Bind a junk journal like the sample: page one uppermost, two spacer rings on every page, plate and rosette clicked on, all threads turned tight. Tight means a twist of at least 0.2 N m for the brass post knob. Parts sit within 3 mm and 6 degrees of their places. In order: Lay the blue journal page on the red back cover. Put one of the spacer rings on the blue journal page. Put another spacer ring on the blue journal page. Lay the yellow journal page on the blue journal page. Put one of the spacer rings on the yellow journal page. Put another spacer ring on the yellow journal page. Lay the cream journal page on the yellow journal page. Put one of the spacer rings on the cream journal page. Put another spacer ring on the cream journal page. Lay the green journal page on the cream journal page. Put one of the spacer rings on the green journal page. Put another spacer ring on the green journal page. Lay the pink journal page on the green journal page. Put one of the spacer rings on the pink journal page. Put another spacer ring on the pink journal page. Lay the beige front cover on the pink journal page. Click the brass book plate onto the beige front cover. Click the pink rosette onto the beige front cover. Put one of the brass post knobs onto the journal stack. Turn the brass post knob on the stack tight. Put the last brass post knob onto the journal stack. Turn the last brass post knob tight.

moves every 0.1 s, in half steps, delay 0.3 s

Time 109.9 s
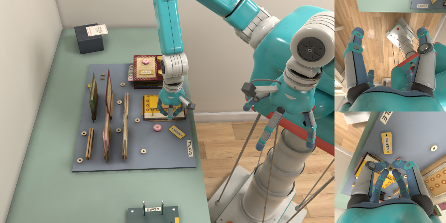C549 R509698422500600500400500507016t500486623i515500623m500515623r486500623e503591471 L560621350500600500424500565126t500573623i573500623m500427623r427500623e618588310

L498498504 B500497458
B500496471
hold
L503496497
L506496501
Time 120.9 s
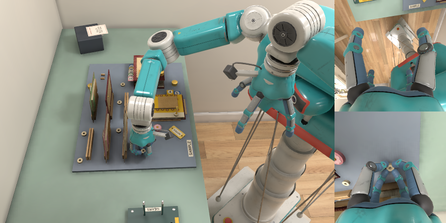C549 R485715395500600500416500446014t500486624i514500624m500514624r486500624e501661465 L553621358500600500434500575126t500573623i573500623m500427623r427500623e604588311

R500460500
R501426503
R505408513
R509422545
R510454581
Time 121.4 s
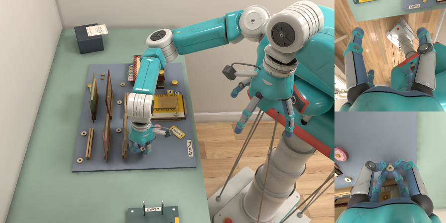C549 R485710395500600500416500445015t500486624i514500623m500514623r486500623e501659466 L553621358500600500434500575126t500573623i573500623m500427623r427500623e604588311

R513480604
R516492612e528456611
R517498610500500500500e535444609
R514500602
R510500581
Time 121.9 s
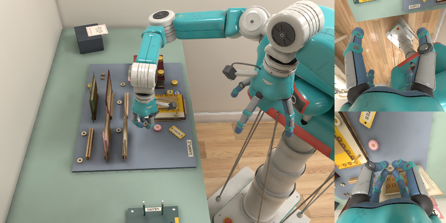C549 R488697413500600500416500445015t500486624i514500623m500514623r486500623e501650481 L553621358500600500434500575126t500573623i573500623m500427623r427500623e604588311

R507498558
R505498528
hold
hold
hold
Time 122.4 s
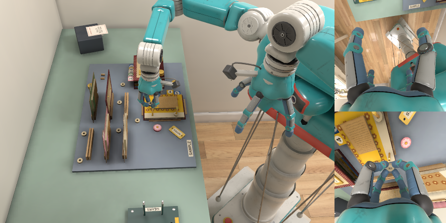C549 R491697434500600500416500446015t500486624i514500623m500514623r486500623e510636503 L553621358500600500434500575126t500573623i573500623m500427623r427500623e604588311

R506510501
R510522498
R508524497
R504520500
R502520501
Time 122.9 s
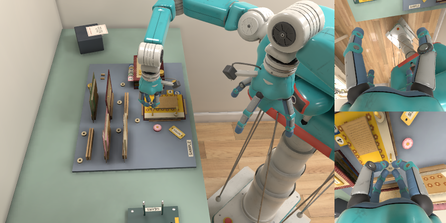C549 R492699435500600500416500446015t500486624i514500623m500514623r486500623e511635504 L553621358500600500434500575126t500573623i573500623m500427623r427500623e604588311

R502522501
R502532501
R501540503
R499534502
R500522500
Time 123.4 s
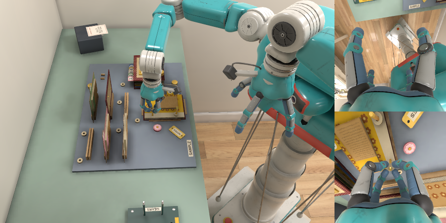C549 R493707434500600500416500445015t500486624i514500623m500514623r486500623e511641503 L553621358500600500434500575126t500573623i573500623m500427623r427500623e604588311

R502512501
hold
hold
hold
hold
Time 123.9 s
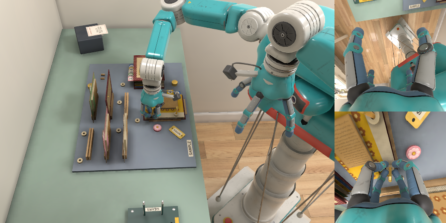C549 R493712434500600500416500445015t500486623i514500623m500514623r486500623e511644502 L553621358500600500434500575126t500573623i573500623m500427623r427500623e604588311

Rt500501499i499500499m500499499r501500499
R499502502t500501500i499500500m500499500r501500500
Rt500499500i501500500m500501500r499500500
R501498503t500497500i503500500m500503500r497500500
R501480503t500495500i505500500m500505500r495500500
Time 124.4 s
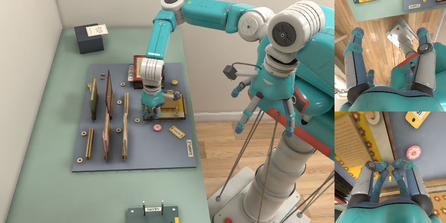C549 R493712434500600500416500445015t500486623i514500623m500514623r486500623e511644502 L553621358500600500434500575126t500573623i573500623m500427623r427500623e604588311

R500458500t500493500i507500500m500507500r493500500
R501428498t500488500i512500500m500513500r487500500
R501408498
R492400488500496500500
R482402470500494500500m500503500r497500500
